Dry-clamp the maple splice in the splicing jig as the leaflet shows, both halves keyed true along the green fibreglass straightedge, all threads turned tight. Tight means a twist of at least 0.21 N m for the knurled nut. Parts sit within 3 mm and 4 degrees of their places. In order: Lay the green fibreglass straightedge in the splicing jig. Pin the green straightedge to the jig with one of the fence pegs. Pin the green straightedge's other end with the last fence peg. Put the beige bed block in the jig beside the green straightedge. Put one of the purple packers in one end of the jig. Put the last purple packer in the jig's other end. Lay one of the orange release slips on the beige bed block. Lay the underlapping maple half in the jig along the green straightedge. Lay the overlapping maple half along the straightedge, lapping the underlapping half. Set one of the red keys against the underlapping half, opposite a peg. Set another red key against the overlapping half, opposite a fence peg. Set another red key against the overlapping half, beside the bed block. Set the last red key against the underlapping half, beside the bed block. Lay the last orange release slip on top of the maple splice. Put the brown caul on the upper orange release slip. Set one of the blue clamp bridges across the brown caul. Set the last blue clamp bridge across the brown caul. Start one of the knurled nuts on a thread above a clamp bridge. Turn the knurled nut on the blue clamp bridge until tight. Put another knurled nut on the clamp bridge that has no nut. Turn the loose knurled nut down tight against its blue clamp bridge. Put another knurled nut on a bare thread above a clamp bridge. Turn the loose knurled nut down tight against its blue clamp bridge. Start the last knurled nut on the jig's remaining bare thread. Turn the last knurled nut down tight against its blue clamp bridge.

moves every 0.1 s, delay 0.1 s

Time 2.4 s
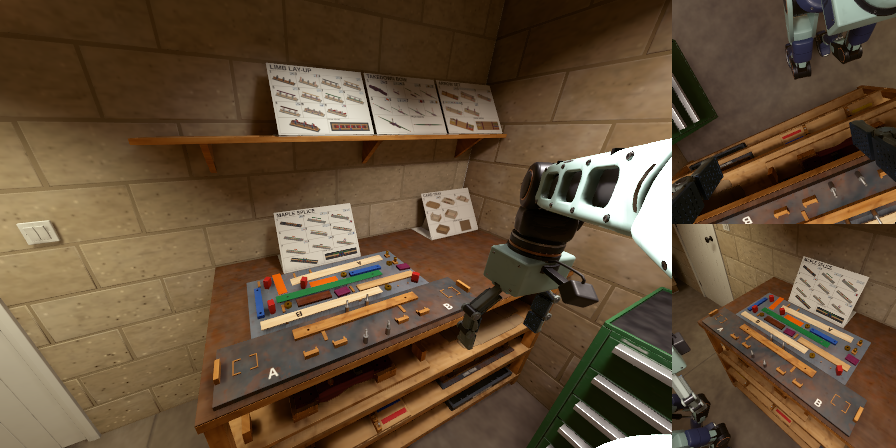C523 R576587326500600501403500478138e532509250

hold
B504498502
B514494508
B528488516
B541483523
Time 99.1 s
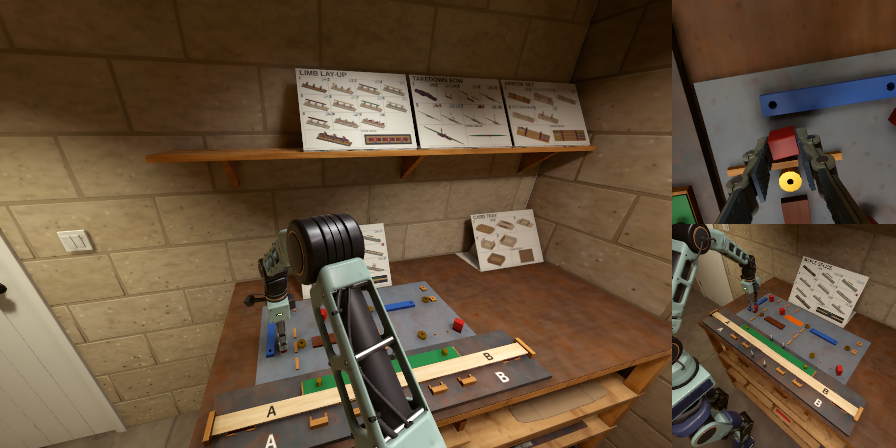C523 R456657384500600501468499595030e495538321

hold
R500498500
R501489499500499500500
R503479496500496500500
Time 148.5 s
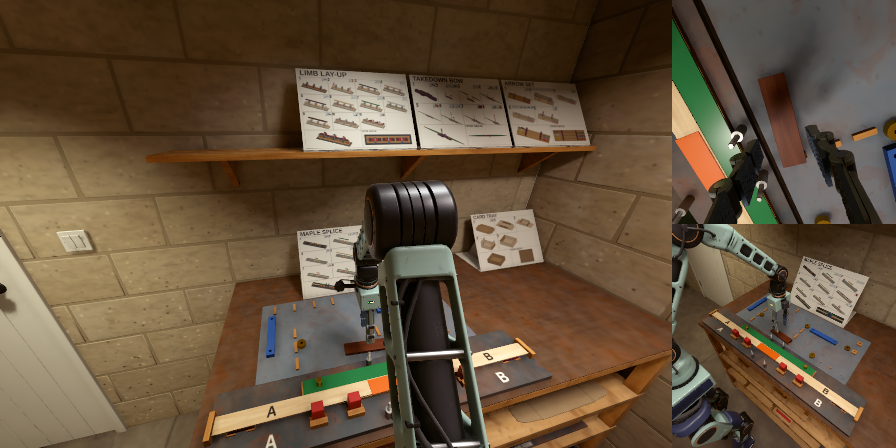C523 R525647384506600501488500599054e520525313

hold
hold
R500510499
R500520499501500501500
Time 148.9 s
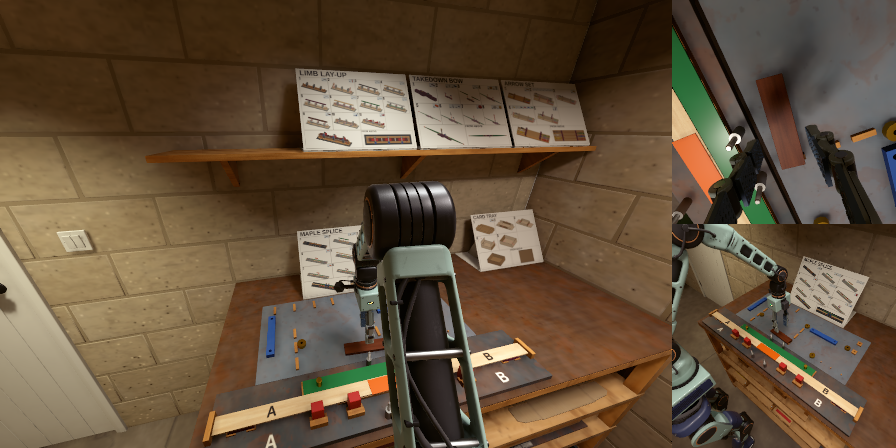C523 R525648385506600502488499599054e520525313

R500526499
R500527499
R500523499
R500517500
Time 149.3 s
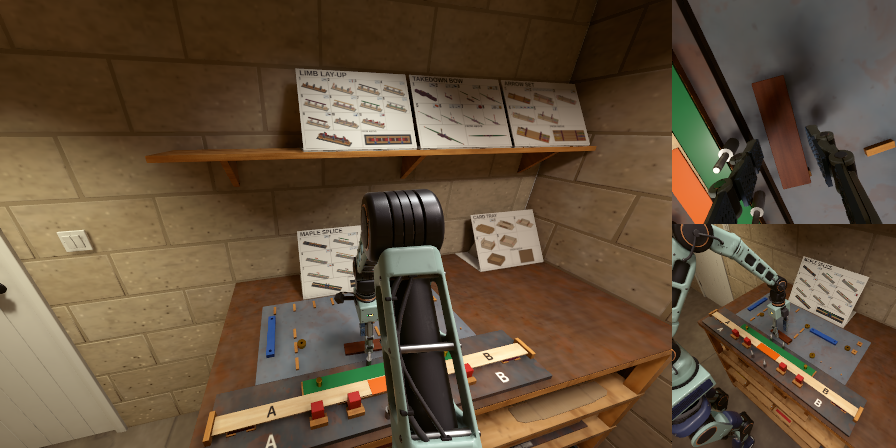C523 R525659384505600502488499599054e520529318

R500508500
hold
hold
hold
R500500500500500500472
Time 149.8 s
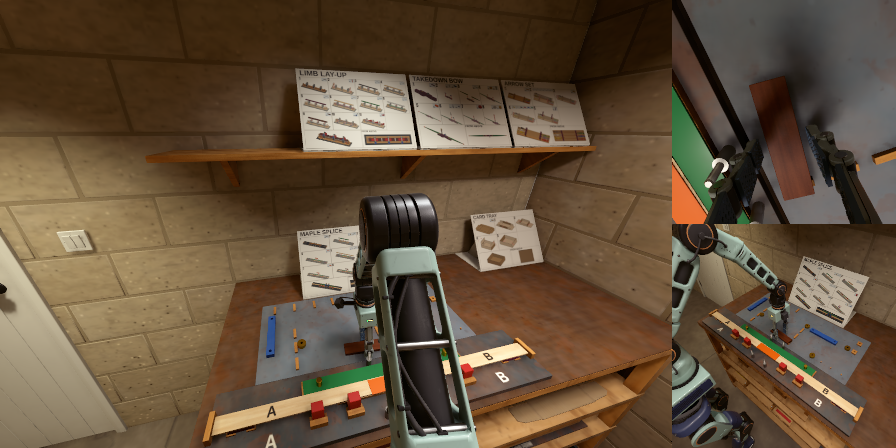C523 R525663384505600502488499599054e520531320

hold
hold
hold
hold
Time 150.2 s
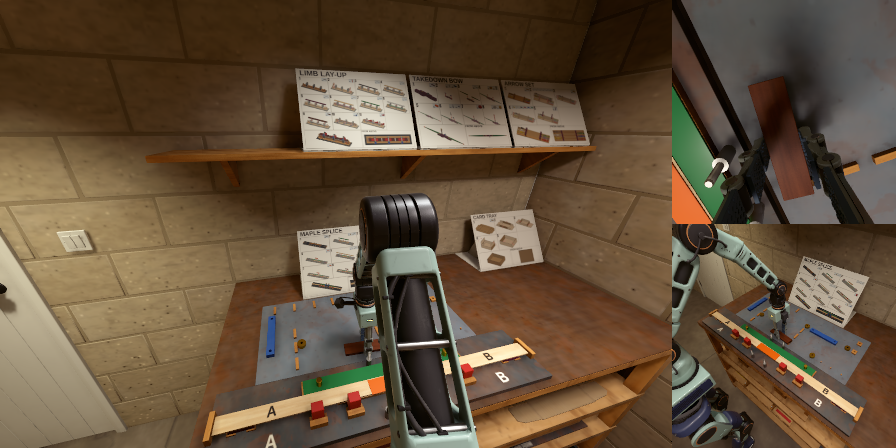C523 R525663384505600502488499599037e520531320

hold
R500498500
R500488500
R501476500
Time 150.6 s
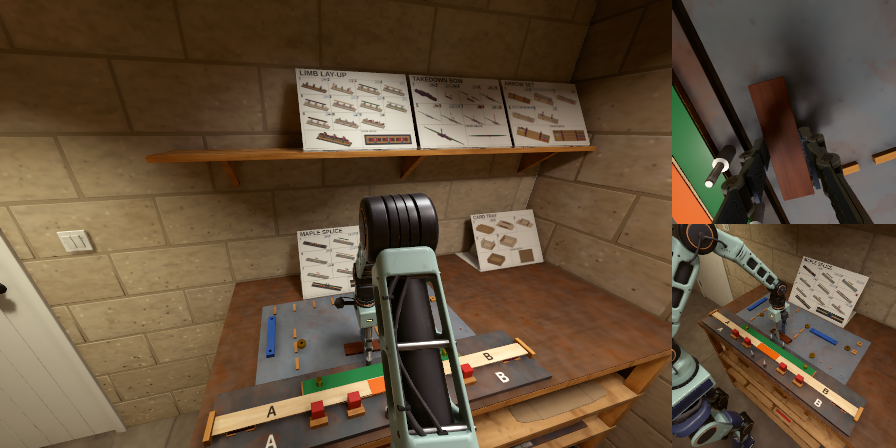C523 R525662384505600502488499599037e520530320

R503463495
R506457488500499501500
R512466474499497502500
R519478461498496502500
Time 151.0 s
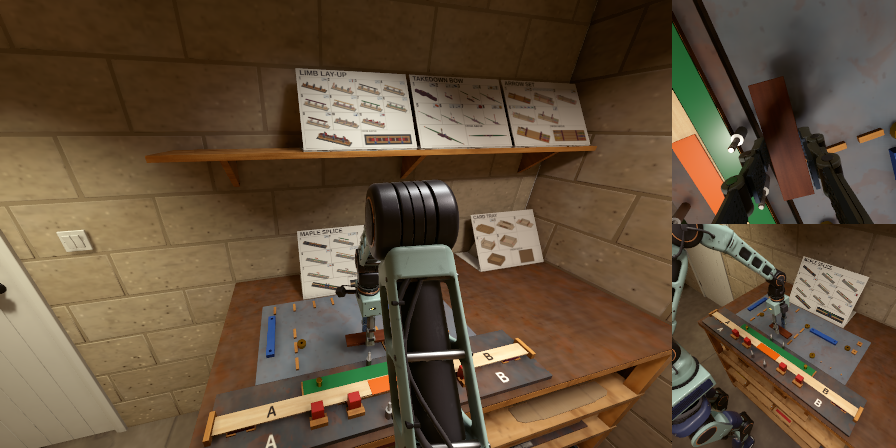C523 R526648382505600503488498599037e521523311

R522490454498495502500
R522498453498495502500
R519511459498496502500
R515521468498497502500
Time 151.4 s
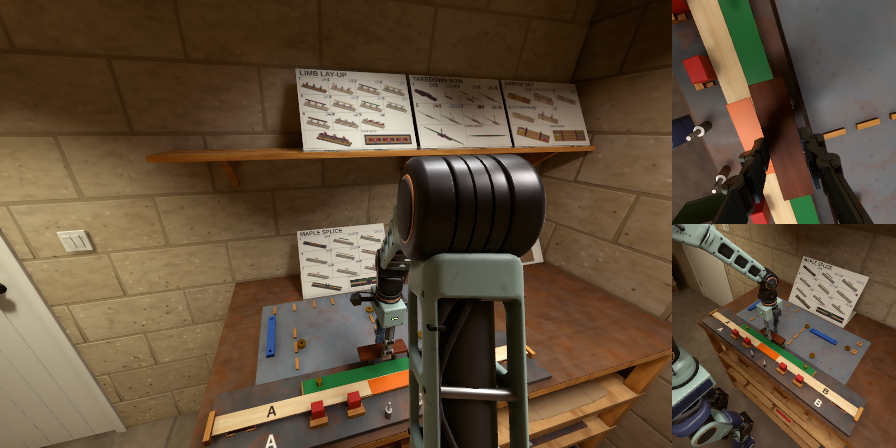C523 R535642363501600502481498598037e526515295

R509525482498498501500
R504523492
R501513498
R500504500
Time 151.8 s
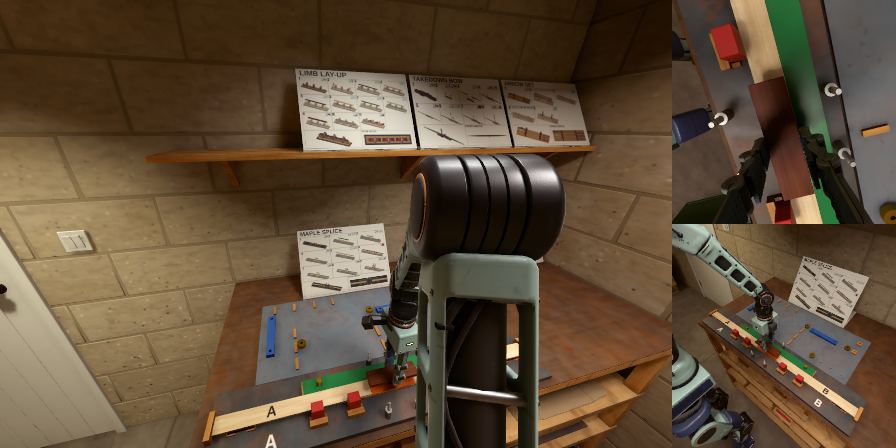C523 R540652354499600500478500597037e529516297

hold
hold
R500505501501500500500
R500510501
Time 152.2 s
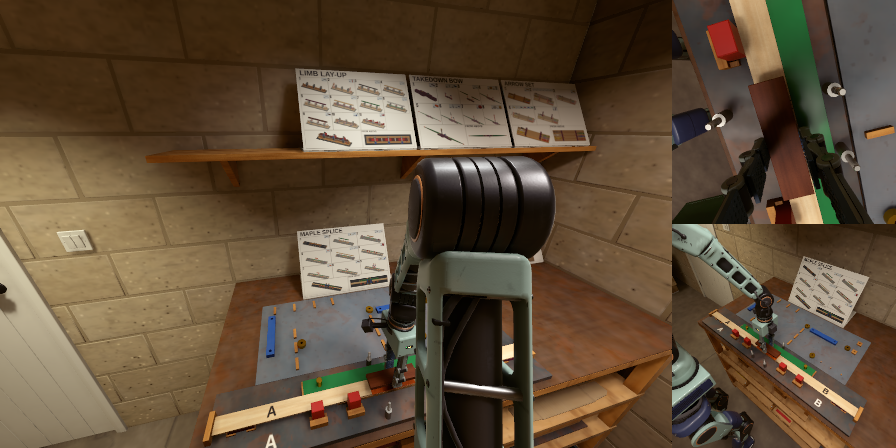C523 R540653354500600500478500597037e529516298

R500510501
R500508500
hold
hold
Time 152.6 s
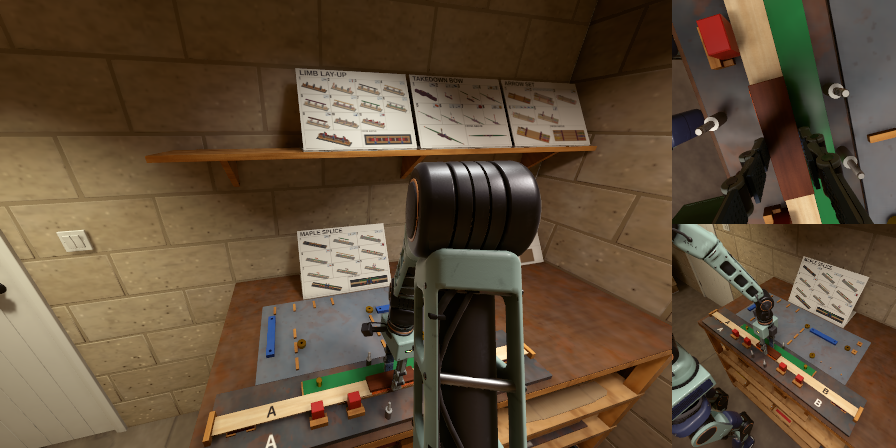C523 R540657354500600501478499597037e529517301

hold
hold
R500500500500500500511
hold
hold
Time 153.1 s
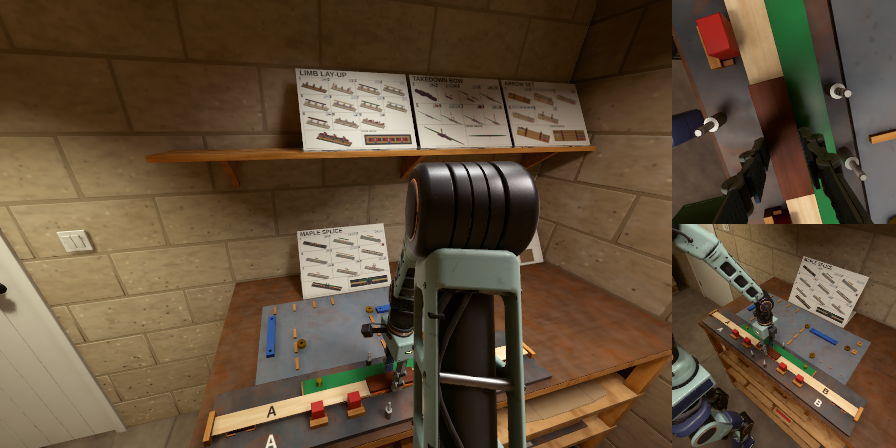C523 R540657354500600501478499597037e529518301

hold
R500496500
R501486501
R502475506
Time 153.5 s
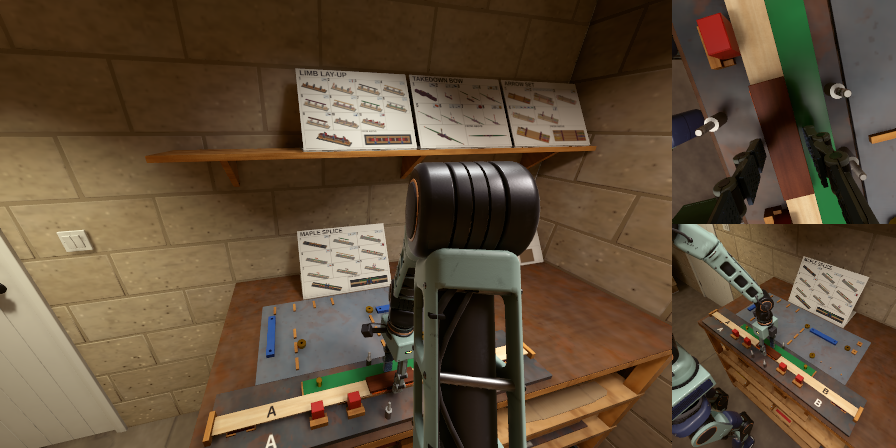C523 R540656354500600501478499597048e529517300

R505468517
R508471531
R512485542e508509520
R514499549
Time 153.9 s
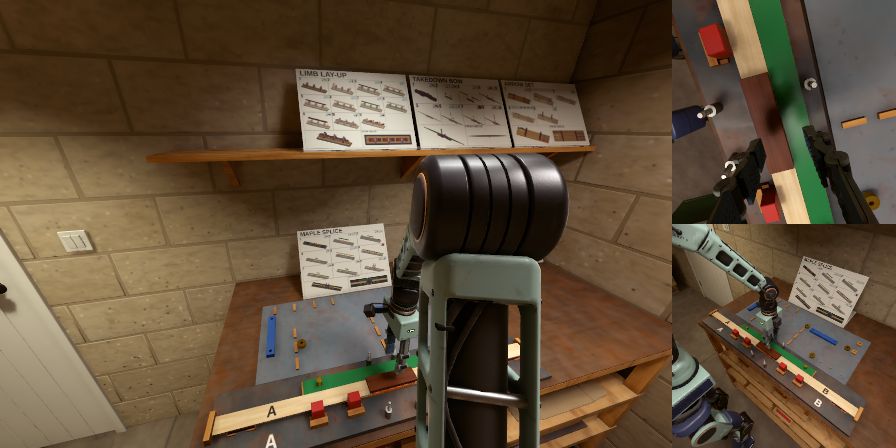C523 R542644362500600501477499597048e529516297

R515504551
R514505551
R514505551
R514505550
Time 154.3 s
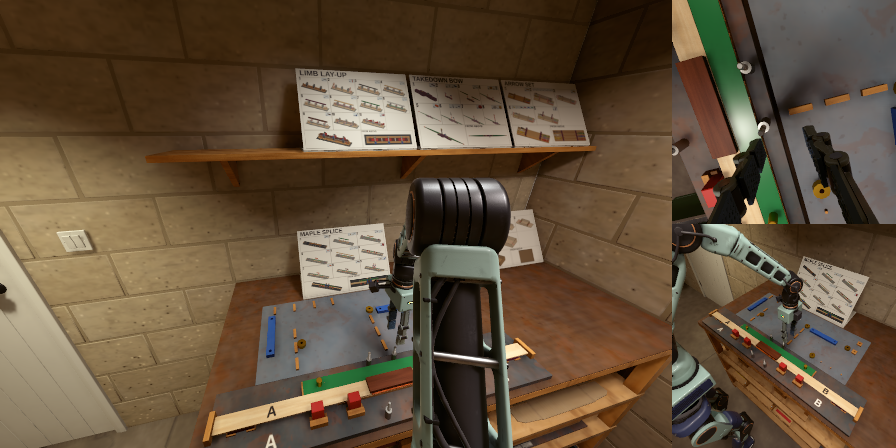C523 R548644383499600500478500597048e533524313

R514505550
R514505550
R514505550
R514504551
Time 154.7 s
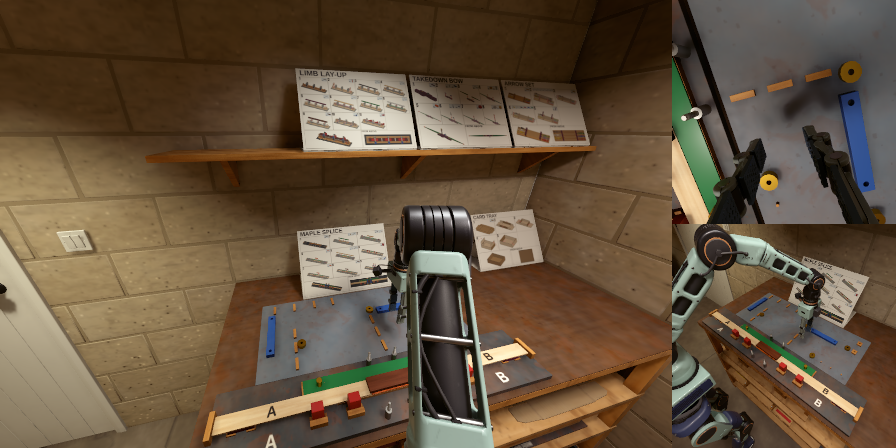C523 R554646405499600500478500597048e536538328

R513504550
R512504544
R510504534
R506502522501500499500
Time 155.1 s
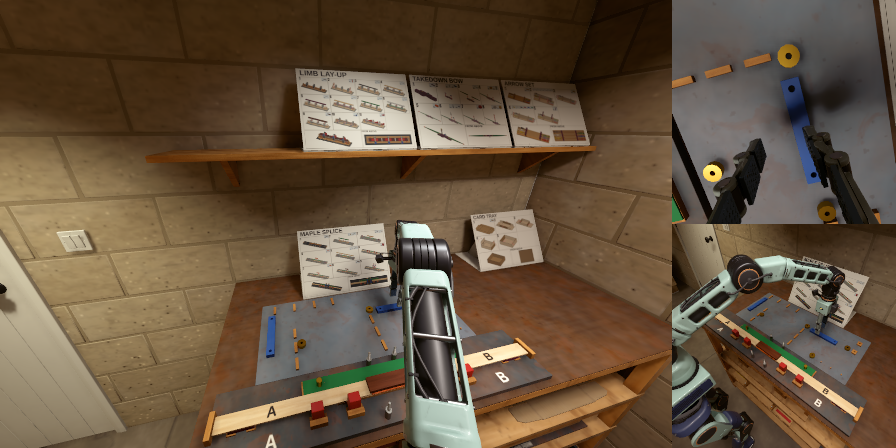C523 R560648425499600499478500597048e540560342

R502500511
hold
hold
R501510499501500500494
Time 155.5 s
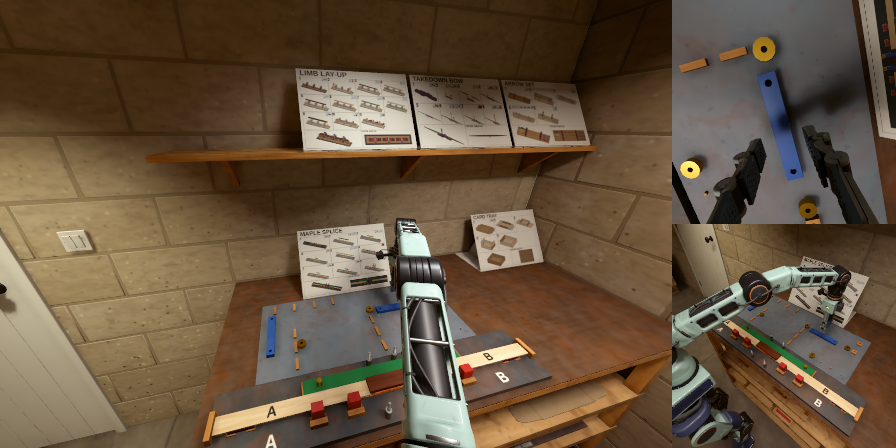C523 R562649431500600500478500597048e542571346

R501520498
R502526498
R501528498501499500500
R501523499
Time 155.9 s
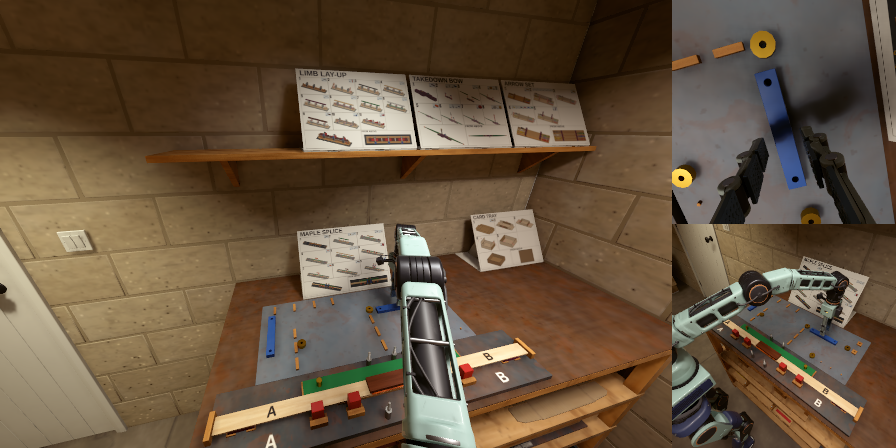C523 R562656430500600500478500597042e542571346

R500515500
R500508500
hold
hold
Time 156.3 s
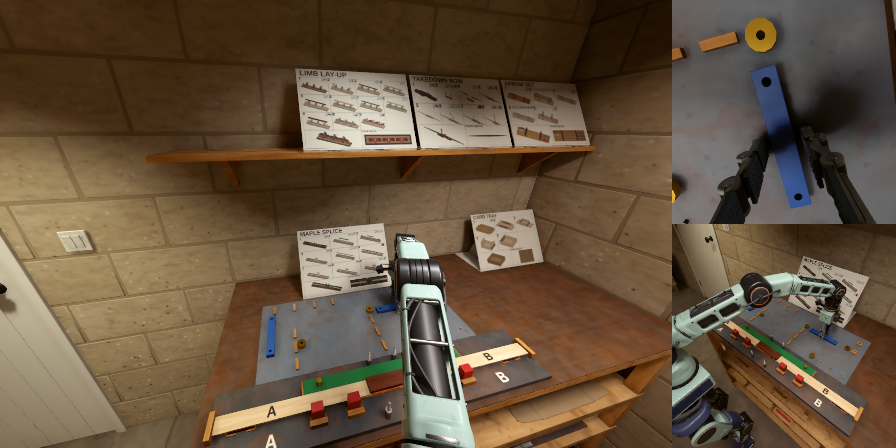C523 R562663430500600501477499597042e542572346

hold
R500500500500500500472
hold
hold
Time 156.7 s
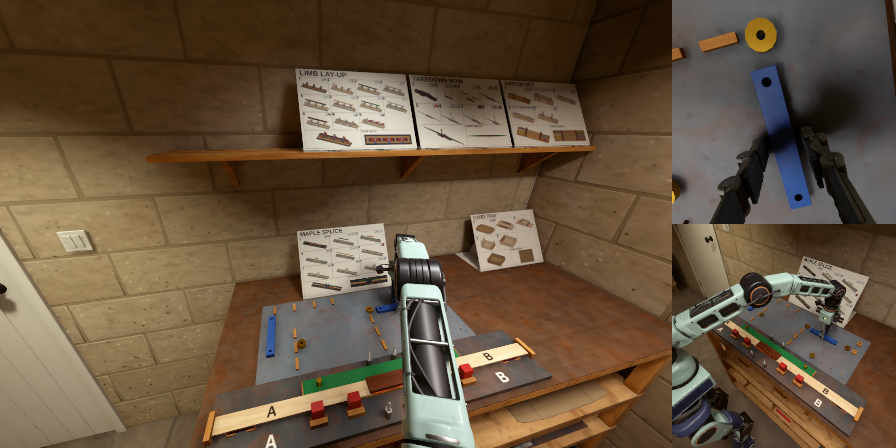C523 R562663430500600501477499597040e542572346

hold
hold
hold
R500498500
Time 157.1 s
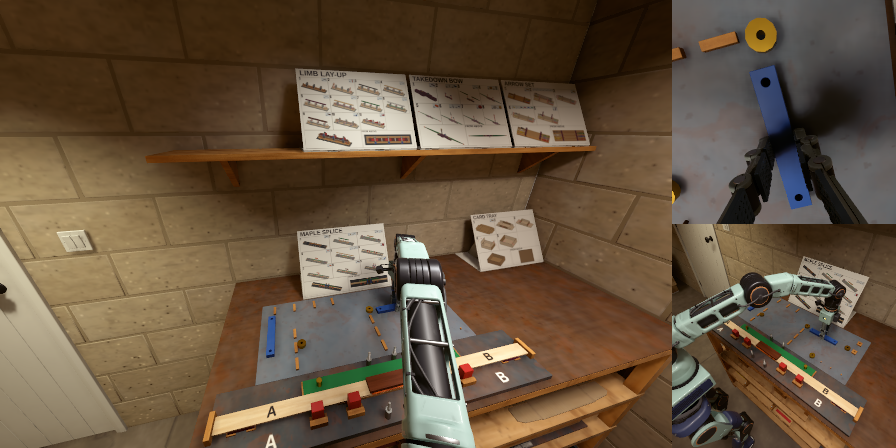C523 R562663430500600501477499597025e542572346

R500488500
R500475500
R499461497500498500500
R498455492500495500500
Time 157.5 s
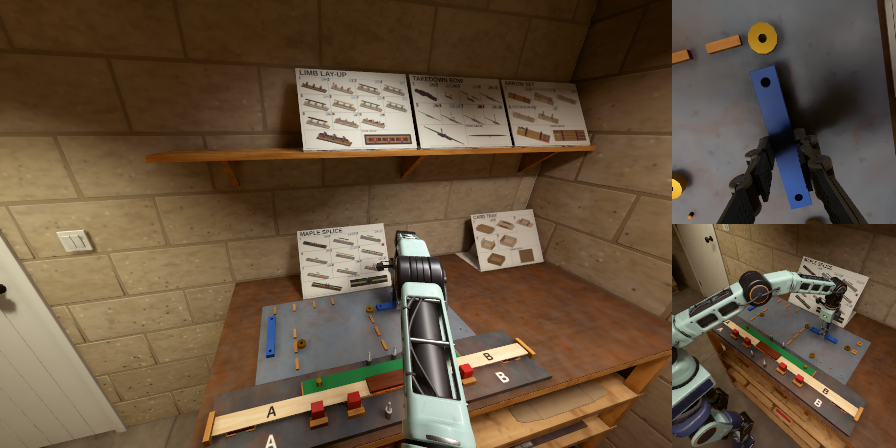C523 R562658430500600501477499597025e542570346

R497464483500490500500
R496479473499485500500
R496491469499482500500
R495496469499481500500
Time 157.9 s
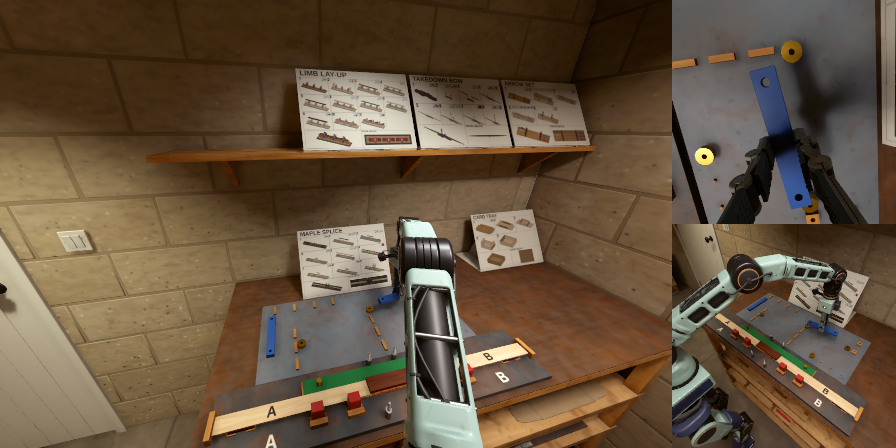C523 R561644423500600502463499593025e541554339

R495498470499482500500
R495498470499482500500
R496498470499482501500
R496498469499482501500
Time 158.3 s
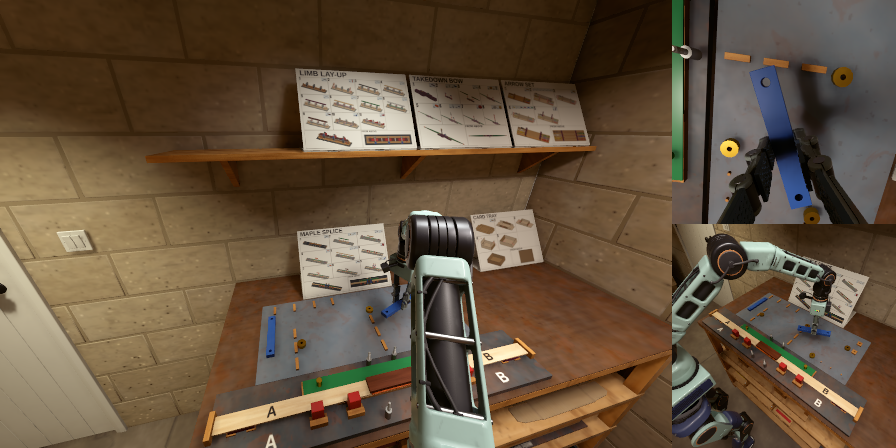C523 R559643410500600501438499579025e540541329

R496498470499483500500
R495498470499482500500
R495498470499482500500
R496499470499483500500e505484479
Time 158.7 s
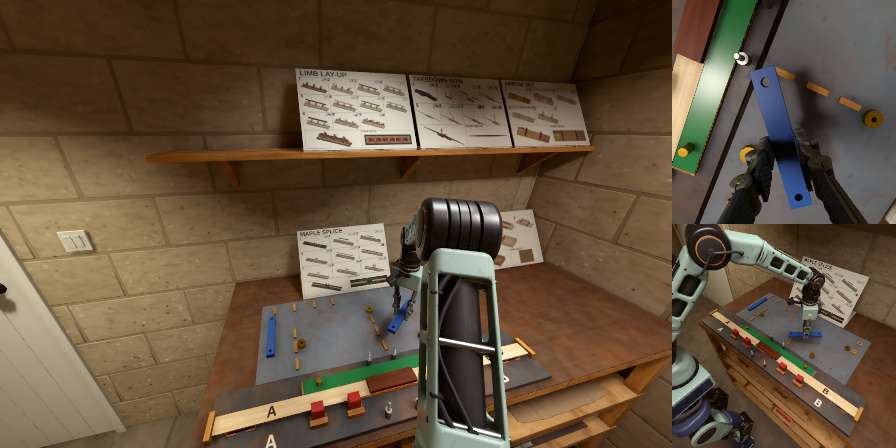C523 R557642397500600501419499559025e541531320

R495499470499482500500e505485479
R495498470499482501500e502486479
R495498470499482501500
R496499470499482500500
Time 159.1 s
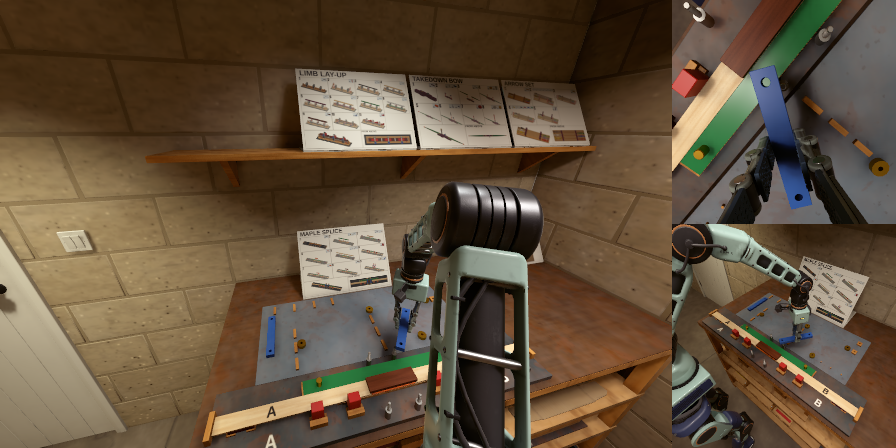C523 R555642384500600501406500535025e542524310

R496499470499482500500
R495498470500482500500
R495498470500482500500
R495498470499483500500
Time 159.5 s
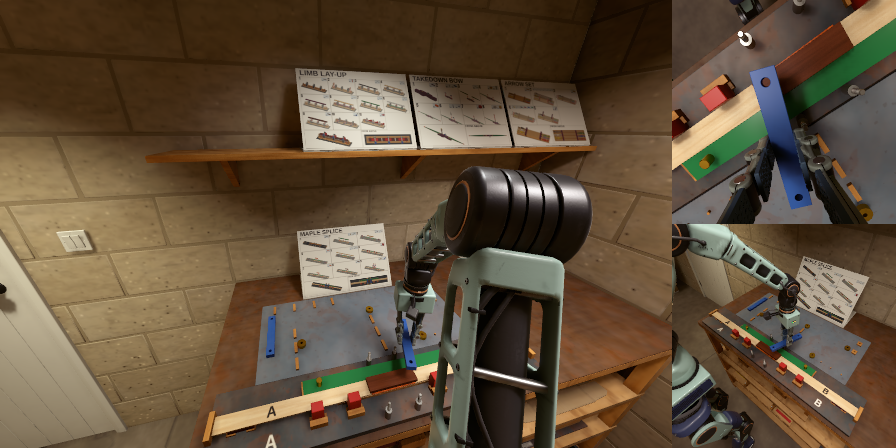C523 R553642370500600501400500507025e541519301

R496499473499484500500
R497500476499486501500
R497506483499490501500
R498512491499494500500
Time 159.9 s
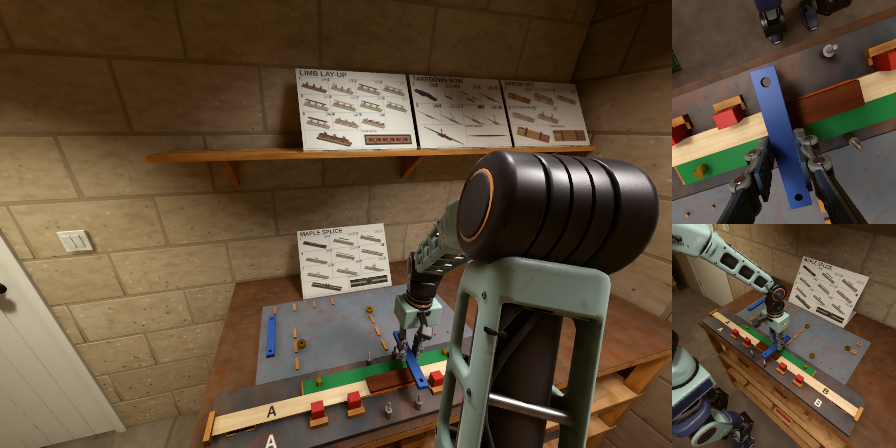C523 R551641358500600500402500483025e539515292

R499509496
hold
hold
R500500500
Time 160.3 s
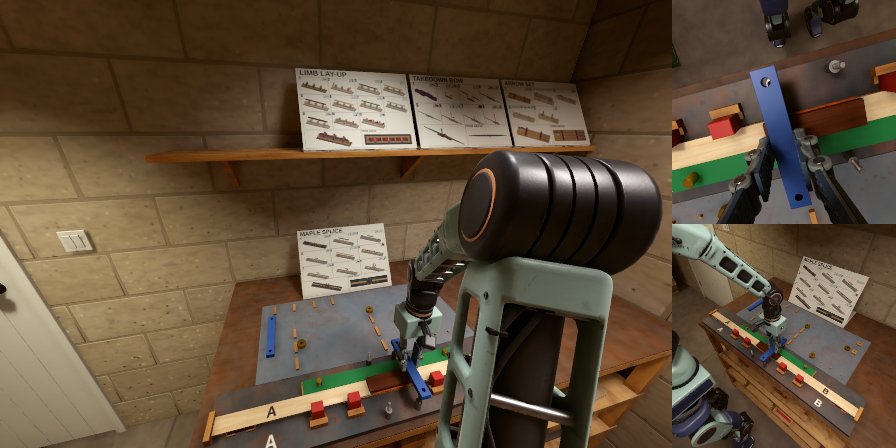C523 R550645356500600499403500477025e539515293

hold
R499504501
R498507502501500500500
R498509502
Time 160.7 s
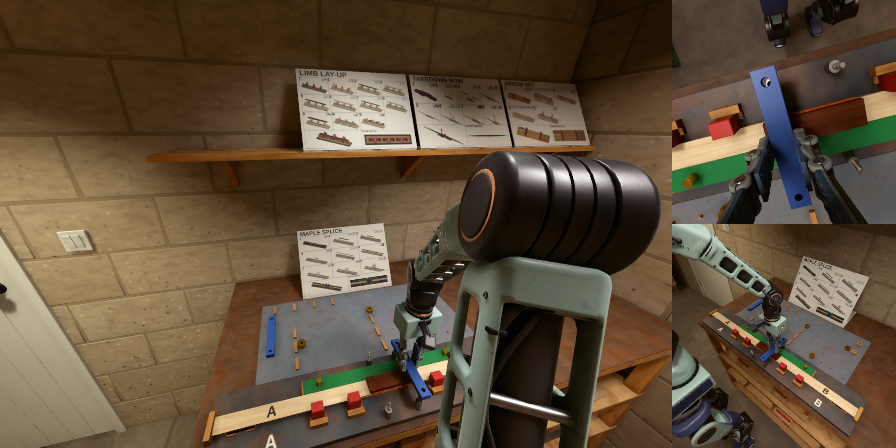C523 R550646356500600500403500478025e540515293

R499507501
R500504500
R500501500
hold
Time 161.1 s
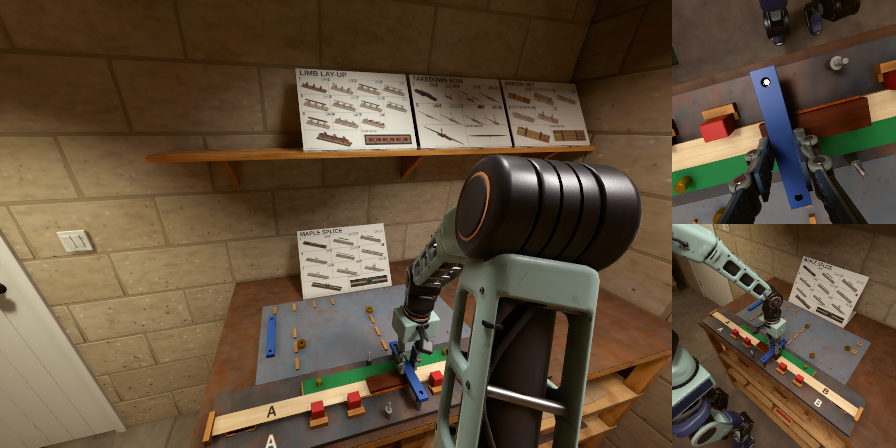C523 R550649356500600500403500477025e540516295

hold
R500505500
R500510500
R500512500
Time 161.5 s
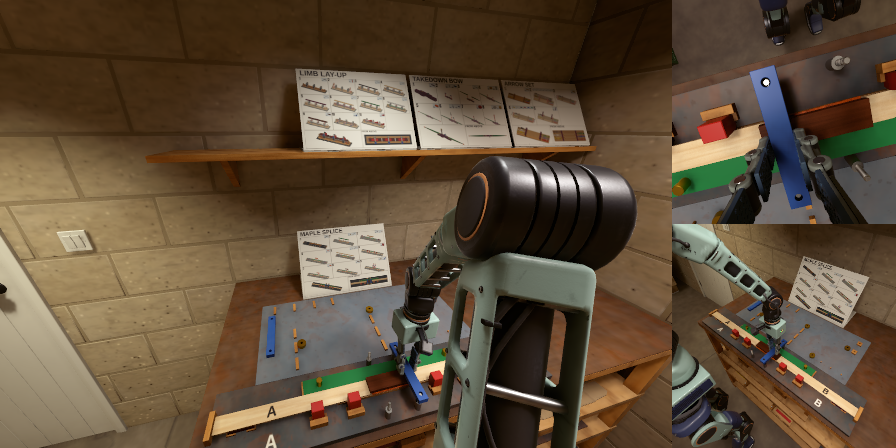C523 R550650357500600500403500478025e541517296

R500511500
hold
R500502499
hold
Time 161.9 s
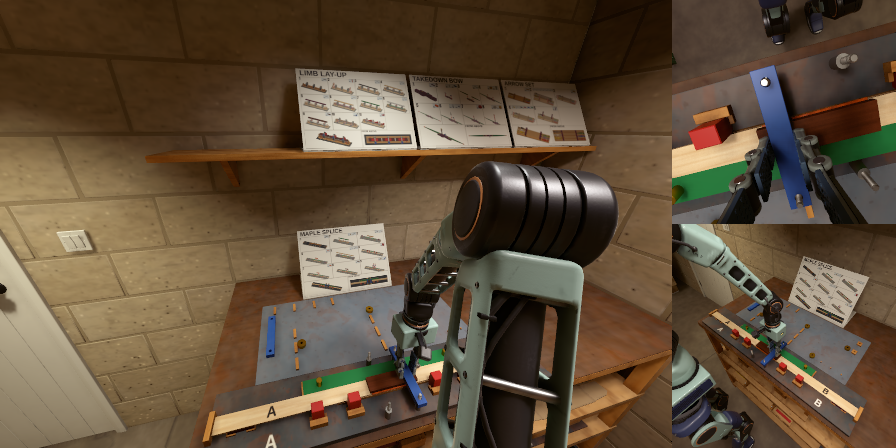C523 R550654357500600500403500478025e542518299

hold
R500501500500500500517
hold
hold
hold
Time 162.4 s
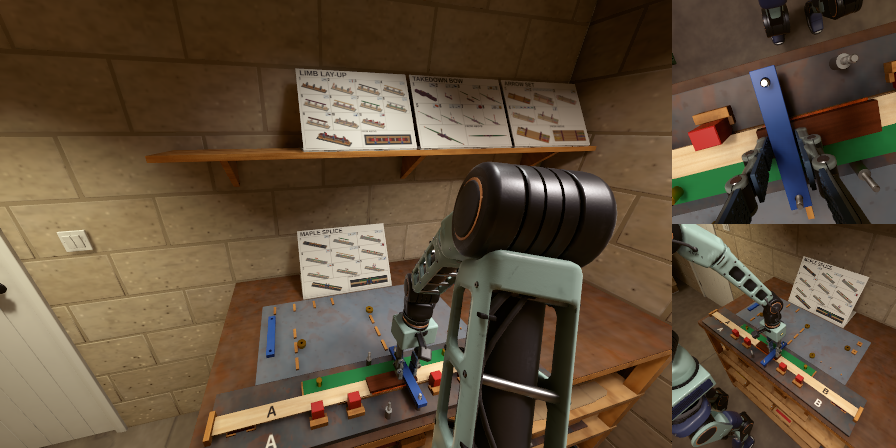C523 R550654357500600500403500478037e542518299

hold
hold
R499494500
R498482501
R489475504
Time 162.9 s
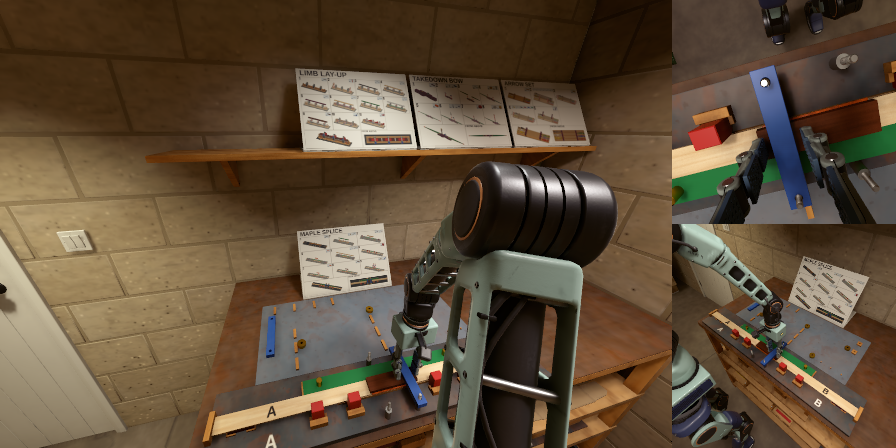C523 R550654356500600500403500478042e541518298

R476476509
R463483514
R455493517
R451499519
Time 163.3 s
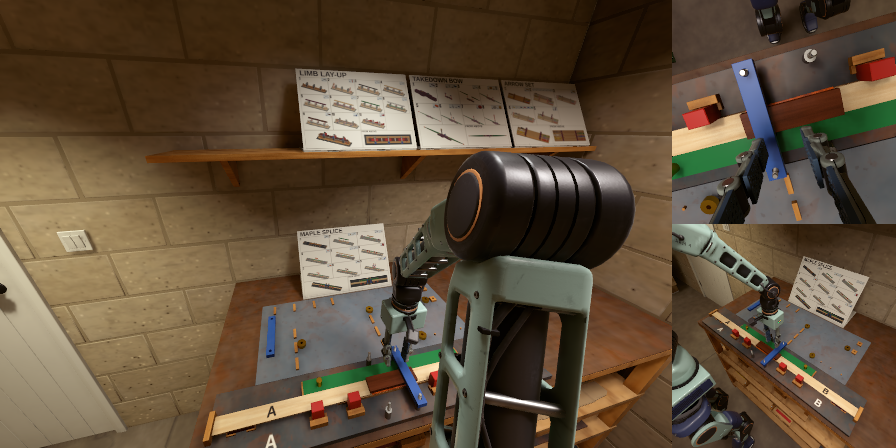C523 R540644360500600501402500478042e536515294

R450501519
R450501519
R451501518
R449501518
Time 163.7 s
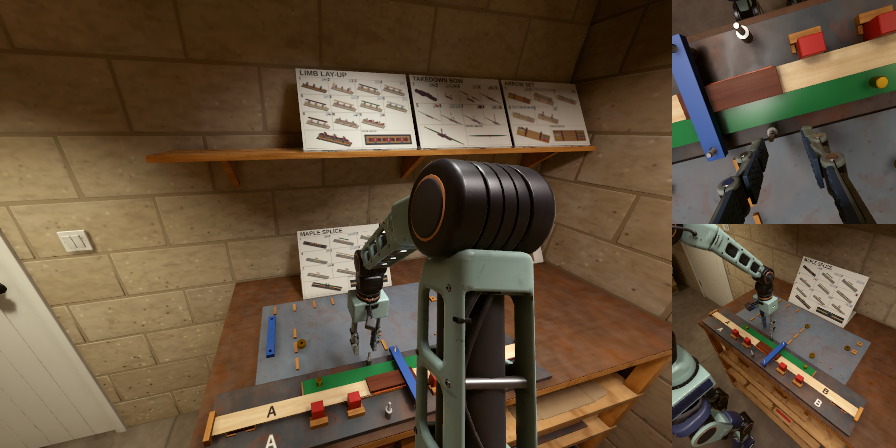C523 R518643369500600500402500478042e530518301

R450501519
R450501519e485513521
R451502519
R450501518
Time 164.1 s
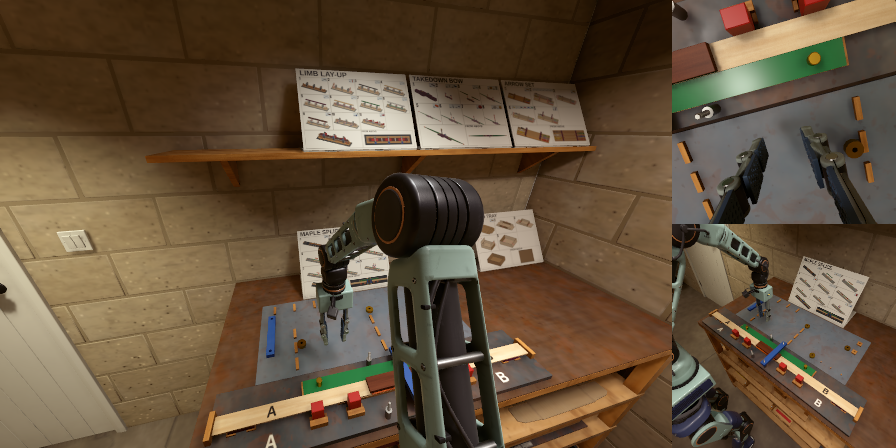C523 R496644377500600500403500478042e523523311

R450501518
R450501519
R450501519
R450501519
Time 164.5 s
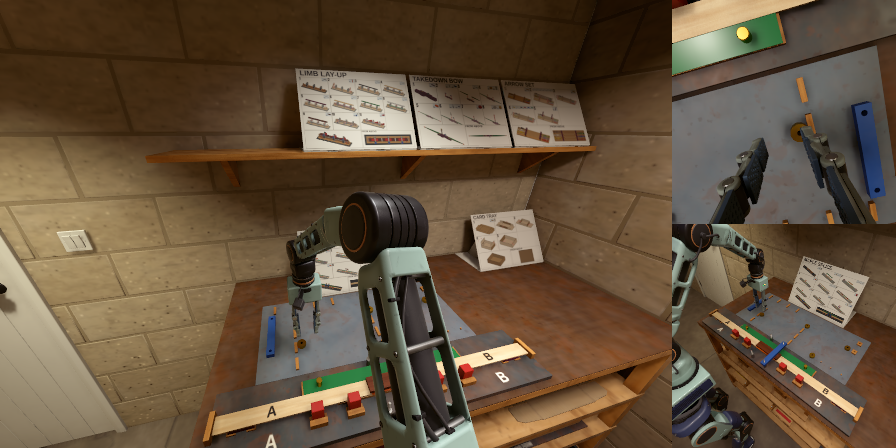C523 R474644385500600500402500478042e513531320

R450501519
R453502518
R458502515
R469505511501500500500
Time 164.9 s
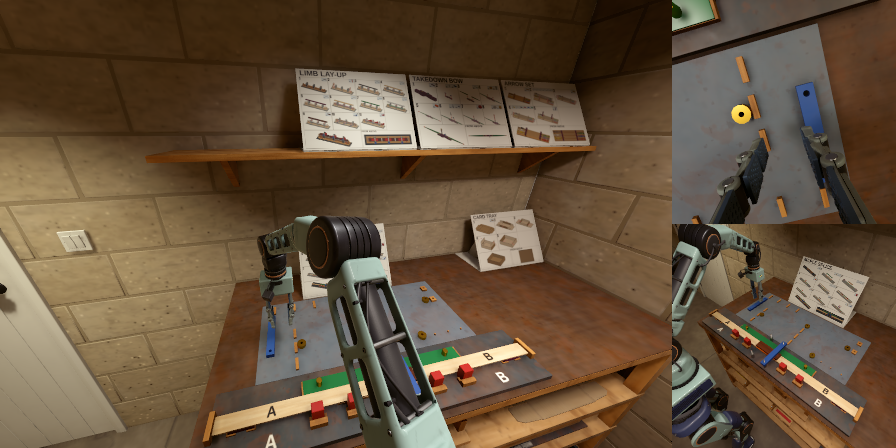C523 R452645393500600499402500478042e500543327

R481511507
R490512504
hold
hold
